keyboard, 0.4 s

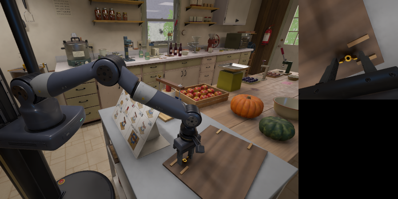R 152 510 451, 0 100 0, -85 0 -52, 53. Base. Camera 541, -1 43 90, 100 1 0

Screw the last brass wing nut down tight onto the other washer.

> d1 x16
